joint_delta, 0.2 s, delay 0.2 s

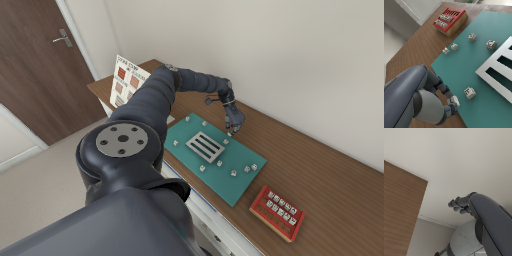R joints 114 52 -75 114 84 -98 61, 485 -199 471, 0 0 -100, 100 0 0, 96, tips 15 -12 123, 21 106 124, 4 106 125, -13 107 122, -28 104 102. L joints 76 58 -104 56 140 -70 -107, 524 415 62, 0 -3 -100, -4 100 -3, 1, tips 15 -35 124, 16 -59 125, 7 -44 65, -10 -42 58, -22 -41 53. Torso joints 820. Base. Head 59 47. Camera 91 68 651, 35 58 -73, 85 -52 0

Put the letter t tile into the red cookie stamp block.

R499501500500500501499500 L540484490629440468491499t501489497i502513496m500499499r499499498l500499499 B500500500 E500500
